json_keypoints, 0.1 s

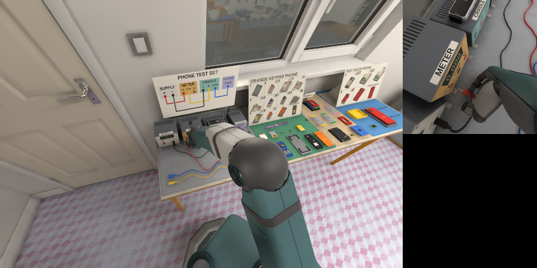R 236 599 28, -34 67 -66, 63 -36 -69, 1, tips 17 36 106, 18 58 107, 7 45 62. Base. Head 46 52. Camera -8 227 696, 43 44 -79, 72 -70 0
{"arm": {"points": [276.3, 517.9, 106.6, 229.2, 602.5, 34.9, 242.5, 594.9, 20.3], "thumb": [17.3, 35.6, 106.0], "index": [18.4, 58.4, 107.2], "middle": [6.6, 45.2, 62.4]}, "base": [0.0, 0.0, 0.000], "head": [0.802, 0.909]}

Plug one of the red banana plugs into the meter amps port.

{"arm": {"points": [283.2, 528.3, 109.1, 231.7, 604.5, 31.4, 244.3, 596.7, 17.9], "thumb": [17.7, 39.0, 104.7], "index": [18.5, 54.5, 105.2], "middle": [6.6, 44.4, 63.1]}}
